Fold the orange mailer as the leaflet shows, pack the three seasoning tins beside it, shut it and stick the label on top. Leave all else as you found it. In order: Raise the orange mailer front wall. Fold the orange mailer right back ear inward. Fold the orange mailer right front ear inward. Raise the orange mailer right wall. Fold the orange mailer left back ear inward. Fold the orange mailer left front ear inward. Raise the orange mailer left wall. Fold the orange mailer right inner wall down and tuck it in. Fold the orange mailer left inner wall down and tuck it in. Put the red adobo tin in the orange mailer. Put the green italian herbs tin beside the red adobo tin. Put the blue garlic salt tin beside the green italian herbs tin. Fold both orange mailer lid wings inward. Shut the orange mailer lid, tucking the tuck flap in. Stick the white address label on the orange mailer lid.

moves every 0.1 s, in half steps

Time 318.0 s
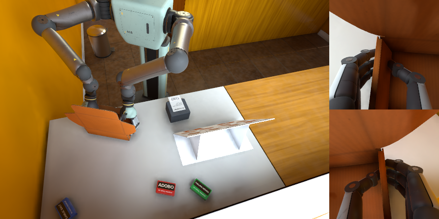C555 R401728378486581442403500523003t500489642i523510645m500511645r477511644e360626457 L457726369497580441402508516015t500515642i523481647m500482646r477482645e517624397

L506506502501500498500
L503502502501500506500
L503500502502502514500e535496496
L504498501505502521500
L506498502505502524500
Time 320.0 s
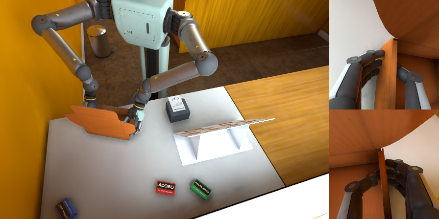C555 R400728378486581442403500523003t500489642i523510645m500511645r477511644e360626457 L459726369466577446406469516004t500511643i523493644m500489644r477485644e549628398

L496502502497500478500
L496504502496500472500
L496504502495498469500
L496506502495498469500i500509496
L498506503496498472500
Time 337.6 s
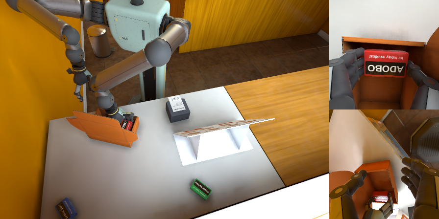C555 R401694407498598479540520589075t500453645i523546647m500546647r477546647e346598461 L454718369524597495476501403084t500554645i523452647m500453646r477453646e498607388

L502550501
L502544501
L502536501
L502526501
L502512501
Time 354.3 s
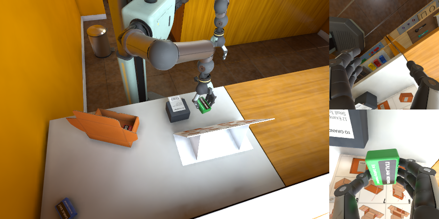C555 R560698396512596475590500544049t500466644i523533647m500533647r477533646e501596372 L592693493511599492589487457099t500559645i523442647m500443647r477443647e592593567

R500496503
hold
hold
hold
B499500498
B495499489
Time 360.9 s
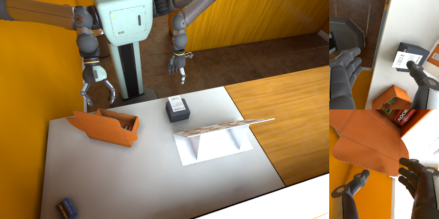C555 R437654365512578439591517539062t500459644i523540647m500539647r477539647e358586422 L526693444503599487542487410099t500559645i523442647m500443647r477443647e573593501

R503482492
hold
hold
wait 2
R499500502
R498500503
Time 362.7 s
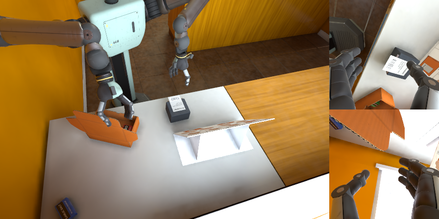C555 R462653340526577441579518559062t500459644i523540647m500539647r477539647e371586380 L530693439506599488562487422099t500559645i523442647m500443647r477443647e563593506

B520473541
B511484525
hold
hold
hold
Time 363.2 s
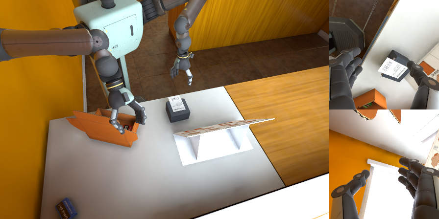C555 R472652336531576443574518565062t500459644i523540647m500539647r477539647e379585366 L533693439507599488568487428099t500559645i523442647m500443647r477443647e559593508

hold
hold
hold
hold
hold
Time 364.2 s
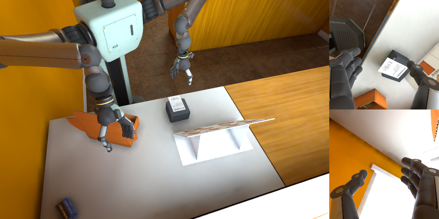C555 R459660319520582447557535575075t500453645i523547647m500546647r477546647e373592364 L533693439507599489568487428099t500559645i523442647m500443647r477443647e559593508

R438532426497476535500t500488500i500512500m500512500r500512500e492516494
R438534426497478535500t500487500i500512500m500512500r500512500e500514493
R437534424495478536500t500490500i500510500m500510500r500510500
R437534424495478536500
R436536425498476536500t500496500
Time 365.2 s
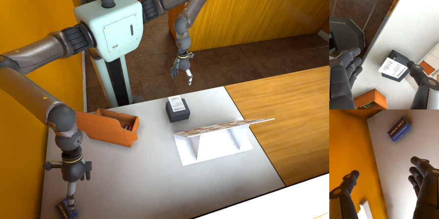C555 R423685282491587452483546587110t500435645i523563647m500563647r477563647e371607358 L532693439507599489568487428099t500559645i523442647m500443647r477443647e559593508

R427568478519460531500e498540489
R427572484522460531500e503538490
R426572485522458531500e512536487
R426572485522458534500e517542487
R431568486520462530500
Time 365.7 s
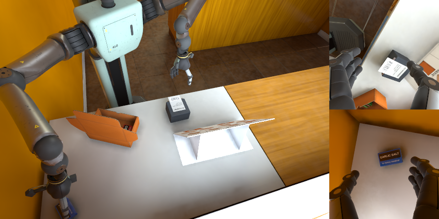C555 R402705276479592465440516579110t500435645i523563647m500563647r477563647e372618355 L532693439507599489568487428099t500559645i523442647m500443647r477443647e559593508

R458540493514476518500
R487510500
hold
hold
hold
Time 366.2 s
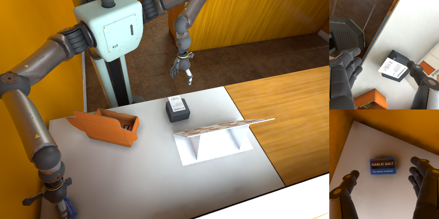C555 R396710275476592469431506572110t500435645i523563647m500563647r477563647e373620354 L533693439507599489568487428099t500559645i523442647m500443647r477443647e559593508

hold
hold
R500496503
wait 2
R500496503
hold
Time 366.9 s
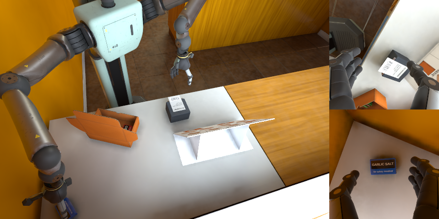C555 R397710275476592469431506573110t500435645i523563647m500563647r477563647e374620354 L532693439507599489568487428099t500559645i523442647m500443647r477443647e559593508

R504514498503500500500t500504500i500497500m500498500r500497500
R504548491510500500500t500508500i500494500m500494500r500494500e553536482
R504568488513502502500t500511500i500491500m500491500r500491500e565550483
R501566488510502500500t500510500i500490500m500489500r500490500
R498552493i500489500m500489500r500489500
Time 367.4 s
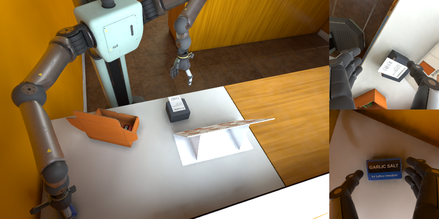C555 R397724272475594477432500574089t500446645i523553647m500553647r477553647e384628351 L533693439507599489568487428099t500559645i523442647m500443647r477443647e559593508

R494544498t500505500i500496500m500496500r500496500
R494530501t500505500i500496500m500496500r500501500
R496514502t500501501m500497500r500498500
Rt500515501i500489500m500490500r500489500
Rt500529498i500483499m500483499r500482499
Rt500534496i500481499m500481499r500481499
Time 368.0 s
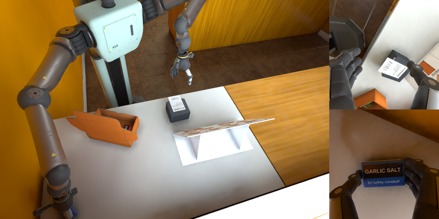C555 R396730272475594477432501573083t500447646i523548647m500548647r477549647e386633351 L532693439507599489568487428099t500559645i523442647m500443647r477443647e559593508

Rt500537494i500478498m500479498r500479498
Rm500478498
R502478504r500478498
R505442506500500500500
R516414509500500497500
R532406514499502492500
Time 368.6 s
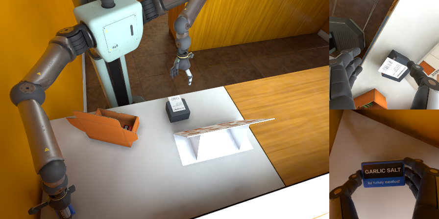C555 R399717272477594476432502574083t500447645i523548647m500548647r477548647e384627352 L532693439507599489568487428099t500559645i523442647m500443647r477443647e559593508

R550412512497504483500
R567422510498506476500
R577426510497506473500
R580430509496506472500
R580430509496506472500
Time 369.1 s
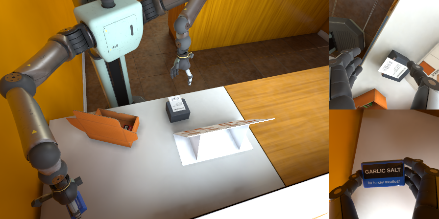C555 R419698274498597474439519577083t500447645i523548647m500548647r477548647e380619353 L533693439507599489568487428099t500559645i523442647m500443647r477443647e559593508

R579428511497506470500
R580430517496506472500
R580434527496504475500e494480505
R577436540495502479500e490480507
R574440552496500482500e486478509
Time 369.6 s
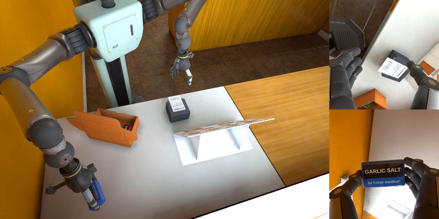C555 R441681281518594470448535578083t500447645i523548647m500548647r477548647e377614355 L533693439507599489568487428099t500559645i523442647m500443647r477443647e559593508

R570446564496496485500e488474509
R565450573496494489500
R563454579496494492500e494478508
R562456578498496493500e504472508
R562458581498494493500e511474506
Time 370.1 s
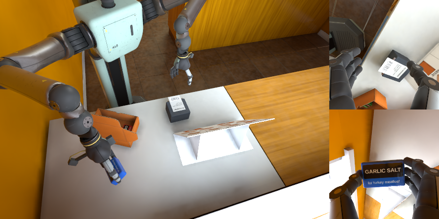C555 R459668300528590468449542575083t500447645i523548647m500548647r477548647e374607357 L532693439507599489568487428099t500559645i523442647m500443647r477443647e559593508

R562458581496494495500e512470507
R562456581496494495500e520464507
R562456581496494492500e522466507
R562458581496494492500e525470506
R561458580498494493500e532468507
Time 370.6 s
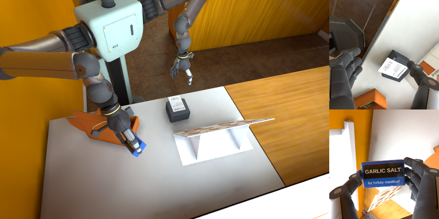C555 R476657322535587466448549570083t500447645i523548647m500548647r477548647e378599359 L533693439507599489568487428099t500559645i523442647m500443647r477443647e559593508

R562456581498494493500e538456513
R561456580496494495500e540454517
R561456582495494494500e544460515
R561458580496494492500e545466513
R561456580498494493500
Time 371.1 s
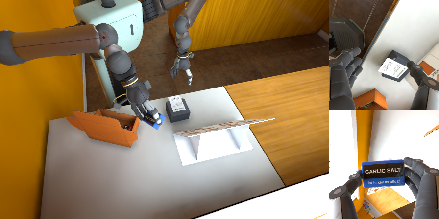C555 R493646343542583465447554565083t500447645i523548647m500548647r477548647e388588363 L533693439507599489568487428099t500559645i523442647m500443647r477443647e559593508

R559458578498494493500
R546468562496494495500
R522484531
hold
R496498499
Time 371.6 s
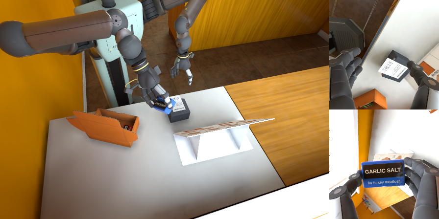C555 R501641353545582465447557563083t500447645i523548647m500548647r477548647e396582366 L533693439507599489568487428099t500559645i523442647m500443647r477443647e559593508

hold
hold
hold
B500502495
B499505486
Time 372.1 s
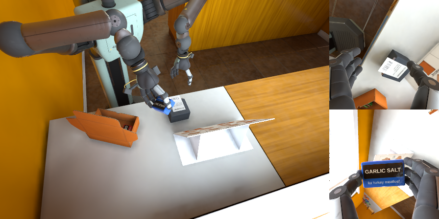C555 R500641352545582464447557563083t500447645i523548647m500548647r477548647e395583367 L532693438507599488567487427099t500559645i523442647m500443647r477443647e559593508

B498509476
B497512467
B497516457
B497519449
B496522441
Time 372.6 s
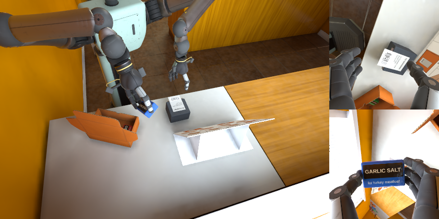C555 R483641349539582458458557571083t500447645i523548647m500548647r477548647e383583378 L528693429505599487555487418099t500559645i523442647m500443647r477443647e565593495

B496524434
B496526429
B496527425
B495528422
B495529421
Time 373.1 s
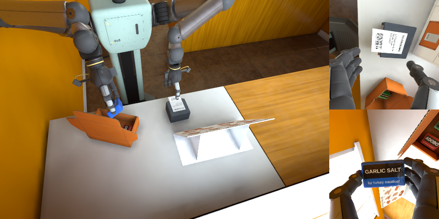C555 R452641350526582449479557580083t500447645i523548647m500548647r477548647e364583404 L517693415502599487530487406099t500559645i523442647m500443647r477443647e570593469

B495530419
B496529420
B496528422
B496527426
B496526430
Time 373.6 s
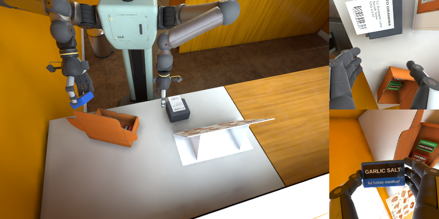C555 R420641360510582443503557582083t500447645i523548647m500548647r477548647e352583438 L502693403498599487501487401099t500559645i523442647m500443647r477443647e568593439

B496523436
B496520444
B496518451
B497515458
B498512468
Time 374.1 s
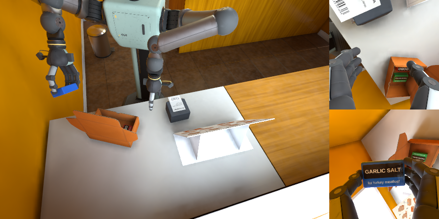C555 R402641372499582442519557580083t500447645i523548647m500548647r477548647e350583463 L491693398495599487482487402099t500559645i523442647m500443647r477443647e562593419

B498508477
B499505487
hold
hold
hold
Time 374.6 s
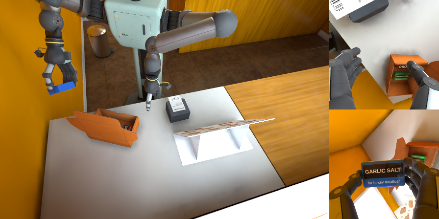C555 R399641374497582442521557580083t500447645i523548647m500548647r477548647e350583468 L489693398495599487479487403099t500559645i523442647m500443647r477443647e560593415

hold
hold
R525514523483498513500
R549534544467498525500
R560552550470498527500e551462481
R556566542485500524500e588444465
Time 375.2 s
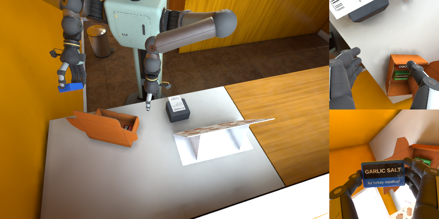C555 R407647381488570430511571569083t500447645i523548647m500548647r477548647e355579467 L488693398495599487479487403099t500559645i523442647m500443647r477443647e560593415

R543580527509504519500e598456451
R529586511528508513500e584490437
R518590499540512507500e567518430
R514592495546514504500e556536427
R512592497549514504500e556546427
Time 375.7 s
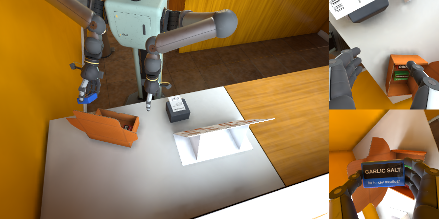C555 R415671384474583451510553584083t500447645i523548647m500548647r477548647e377577450 L489693398495599487479487403099t500559645i523442647m500443647r477443647e560593415

R515592496548512503500e566542434
R514592495548512503500e577542440
R515590494548512503500e581558438
R512592494548514503500e582578436
R509588494543512502500
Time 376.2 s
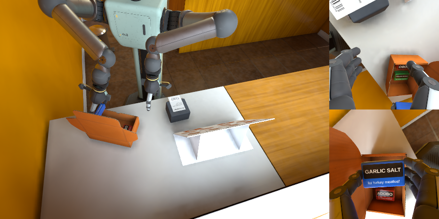C555 R418697383467594496520511597083t500447645i523548647m500548647r477548647e398592433 L489693398495599487479487403099t500559645i523442647m500443647r477443647e560593415

R507554498526506502500
hold
hold
hold
R499498502
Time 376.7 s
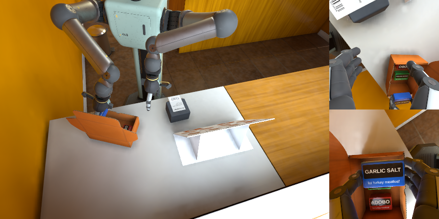C555 R419704383466594508522500597083t500447645i523548647m500548647r477548647e404599429 L489693398495599487479486403099t500559645i523442647m500443647r477443647e560593415

hold
R497500500
hold
R496498502
hold
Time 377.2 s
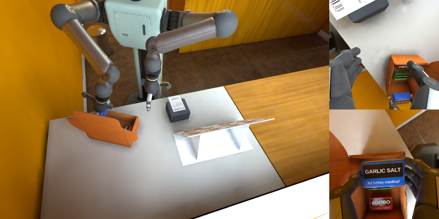C555 R419705382466594508522500597083t500447645i523548647m500548647r477548647e404599429 L489693398495599487479487403099t500559645i523442647m500443647r477443647e560593415

hold
hold
R496524489
R491548476
R491556478
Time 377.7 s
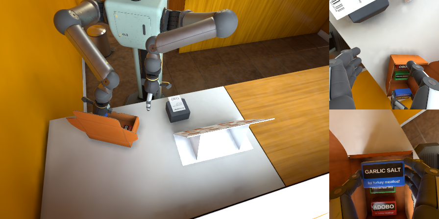C555 R418712379466594508523500597083t500447645i523548647m500548647r477548647e406604427 L489693398495599487479487403099t500559645i523442647m500443647r477443647e560593415

R494554488
R497552498
R497550500
R499544502
R500538500
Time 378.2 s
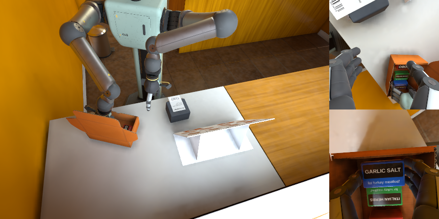C555 R418725377466594508522500597083t500447645i523548647m500548647r477548647e407614424 L489693398495599487479487403099t500559645i523442647m500443647r477443647e560593415

R502526501e502532494
R504514501e501526496
R506510502e505522496
R510508500
R507504500
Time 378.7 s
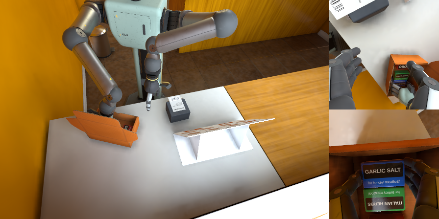C555 R419729377466594507522500597083t500447645i523548647m500548646r477548646e408620423 L489693398495599487479487403099t500559645i523442647m500443647r477443647e560593415

hold
hold
Rt500519500i500489500m500489500r500489500
R500502503t500499500i500499500m500499500r500499500
Ri500501500m500501500r500501500
hold
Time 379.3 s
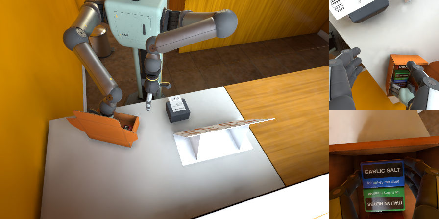C555 R419729377466594508522500597088t500444645i523550646m500550646r477549646e409620423 L489693398495599487479487403099t500559645i523442647m500443647r477443647e560593415

Rt500501500i500501500m500501500r500501500
R499494504t500500501i500501500m500501500r500502500
R499456504t500496500i500505500m500505500r500506500
R498412506t500494500i500508500m500508500r500509500
R502394511t500496500i500506500m500506500r500506500
R505400521t500499500e496430519
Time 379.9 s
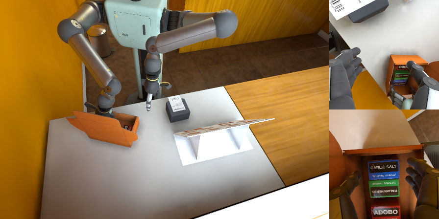C555 R420715377467594507522501598099t500440645i523556647m500556647r477557646e406610425 L489693398495599487479487403099t500559645i523442647m500443647r477443647e560593415

R511408536i500501500e501422526
R519420549e505422531
R513452537e507452520
R504482515
hold
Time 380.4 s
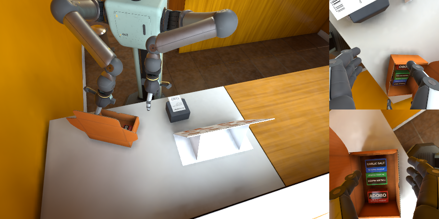C555 R423698385466594507522501597098t500441645i523557647m500557647r477557646e406594431 L489693398495599487479486403099t500559645i523442647m500443647r477443647e560593415

hold
hold
hold
R498498506
R498498506
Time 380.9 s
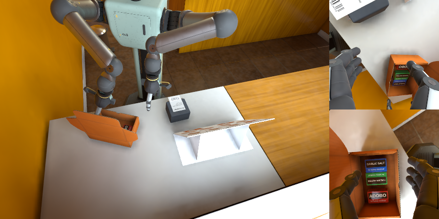C555 R423698385466594508522500597098t500440645i523557647m500557647r477557646e406594431 L489693398495599487479487403099t500559645i523442647m500443647r477443647e560593415

hold
R498498503
hold
hold
R509460492481498496500t500504500i500497500m500497500r500496500 L490478463503490510500t500496501i500502500m500503500r500503500
R519424481462494491500t500507500i500493500m500493500r500493500 L483460423507480520500t500493501i500506500m500506500r500506500
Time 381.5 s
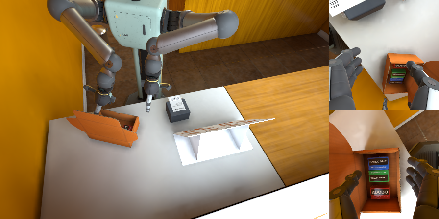C555 R424693383468595498521509597096t500442645i523556647m500556647r477555646e404591433 L487690392490599489485487402096t500558645i523443647m500444647r477444647e561593416

R523408479454492491500t500510500i500490500m500490500r500490500 L481452409508478523500t500490500i500509500m500510500r500509500
R523412479454492491500t500510500i500489500m500489500r500489500 L481452411508478523500t500490500i500511500m500511500r500511500e507510500
R521410478454492491500t500508500i500489500m500489500r500488500 L479452407507476525500i500511500m500511500r500511500e500506497
R521414478454492491500t500506500i500489500m500488500r500488500 L479454407507478525500t500494500i500511500m500511500r500512500
R521414475454494491500t500506500i500489500m500488500r500488500 L478454409508480523500t500495500i500511500m500512500r500512500
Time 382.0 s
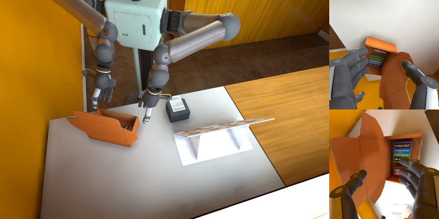C555 R431669376478587456517548586068t500453645i523540647m500539647r477539646e393576445 L482678366471595493508495400069t500547645i523459647m500460647r477460647e564596416

R519416471456494492500t500507500i500488500m500488500r500489500e483466537 L479458410509484522500t500493500i500512500m500512500r500512500
R511426461462494494500t500508500i500490500m500495500r500495500e490476527 L480472416510500517500t500492500i500512500m500512500r500512500
R502438450471494496500t500509500i500495500m500495500r500495500e490490513 L480490426509518512500t500491500i500512500m500512500r500512500
R493454435481496496500t500511500i500497500m500496500r500496500e494504498 L481504441507530508500t500490500i500507500m500505500r500505500
R487468430488498499500t500503500i500498500m500498500r500498500 L485512456506534502500t500489500i500506500m500505500r500505500
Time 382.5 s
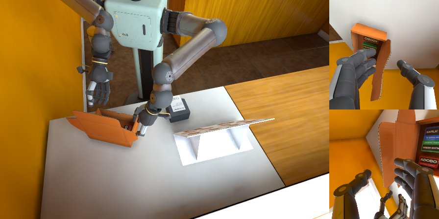C555 R432652361484573433516568571047t500464645i523529647m500529647r477529646e389571451 L477674346460591506496505400043t500536645i523474647m500475647r477475647e550598409

R482476430493500500500t500512498i500492499m500492499r500493499 L489516464504536501500t500488500i500504500m500503500r500503500
R483478435494500501500t500502500i500499500m500499500r500499500 L489514472504534501500t500497499
R489486462t500504500 L494506485502520501500t500487496i500508498m500509498r500508498
Lt500497500i500501500m500501500r500501500
R501496506 L501496506498500499500t500496500
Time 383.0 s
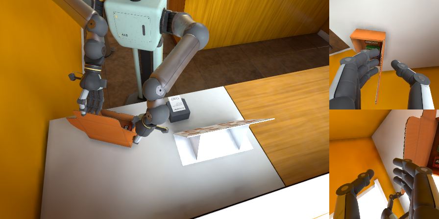C555 R430649349483571431516571569040t500469645i523527647m500527646r477528646e391574448 L475677341462591516477507403026t500524644i523480646m500480646r477480646e533599404

Rt500501500 L501496506t500494499i500502499m500502499r500502499
Lt500499501i500498500m500498500r500498500
hold
Lt500502501
R499500502 L498500503
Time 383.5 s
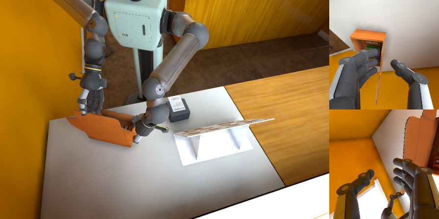C555 R430649349483571431516571569040t500470645i523528647m500528647r477528646e391574448 L475677341462591516477507403027t500523645i523478646m500478646r477478646e533599404

R499500502 L496500505
hold
L498498503
hold
hold
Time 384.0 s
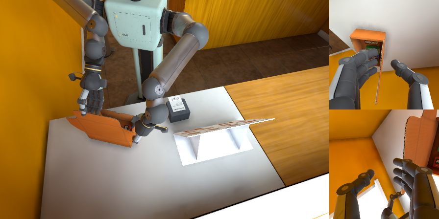C555 R430649349483571431516571569040t500470645i523528647m500528647r477528646e391574448 L475677341462591516477507403028t500524645i523478646m500478646r477478646e533599404

R498518499498500499500
R498536496
R498534506494500501500
R503520520490500503500
R505518531488500503500e504498501
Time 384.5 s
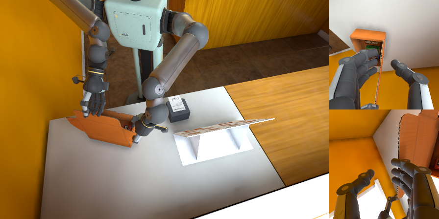C555 R430654351483567427516575565035t500470645i523523645m500523645r477523645e390576446 L475677341462591516477507403028t500524645i523478646m500478646r477478646e533599404

R506520532485500504500i500506501m500506501r500506501e507496500
R505522534484500505500i500508502m500508502r500508502e511500498
R507526535482500504500i500510502m500510502r500510502e516502495
R507532538482500504500i500512503m500512503r500511503
R507540540484500505500i500514503m500514503r500513503
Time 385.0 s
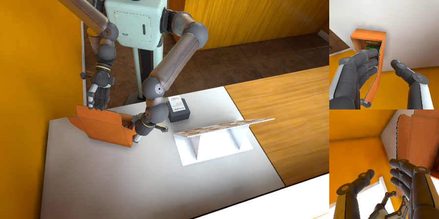C555 R432656360481553417513585551032t500470645i523520645m500520645r477521645e393573447 L475677341462591516477507403028t500524645i523478646m500478646r477478646e532600404

R507552540i500516503m500516503r500515503
R507558535496500502500i500516503m500516503r500515503
R504556528i500511502r500510502
R503548520i500507501
R500498510i500503500m500503500r500502500e507498500
